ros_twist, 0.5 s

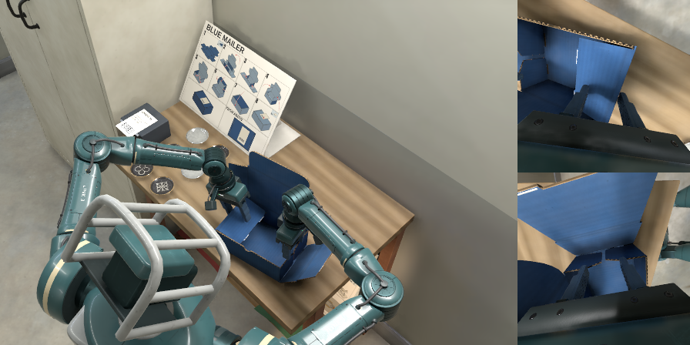R 475 -93 84, 1 1 -100, -100 8 -1, 56. L 500 94 75, 5 -29 -96, 9 96 -28, 53. Base. Camera -268 -408 1340, 56 32 -76, 49 -87 0

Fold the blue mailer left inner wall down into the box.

right_twist: {linear: {x: -0.001, y: 0.000, z: 0.000}, angular: {x: 0.00, y: 0.00, z: 0.00}}
right_gripper: {position: 0.056}
left_twist: {linear: {x: 0.007, y: 0.010, z: -0.054}, angular: {x: 0.35, y: -0.63, z: 0.09}}
left_gripper: {position: 0.034}
cmd_vel: {linear: {x: 0.000, y: 0.000}, angular: {z: 0.000}}
